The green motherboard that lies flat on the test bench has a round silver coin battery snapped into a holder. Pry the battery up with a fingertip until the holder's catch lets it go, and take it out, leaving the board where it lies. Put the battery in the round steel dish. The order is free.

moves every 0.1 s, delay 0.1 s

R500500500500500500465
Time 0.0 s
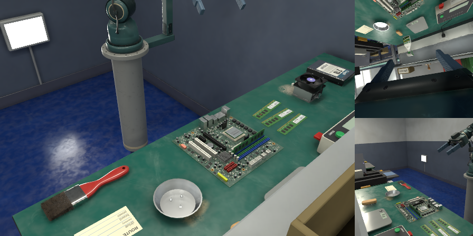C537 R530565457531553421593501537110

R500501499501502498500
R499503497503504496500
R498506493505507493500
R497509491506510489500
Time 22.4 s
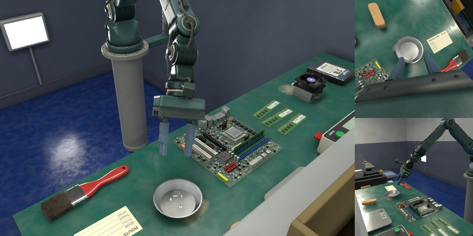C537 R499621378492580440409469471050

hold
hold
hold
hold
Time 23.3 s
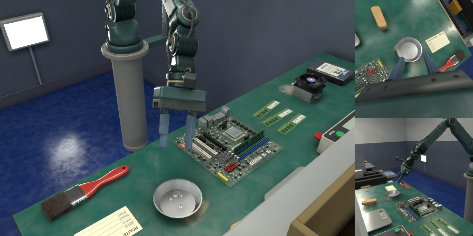C537 R499617379492580440409469471050

done
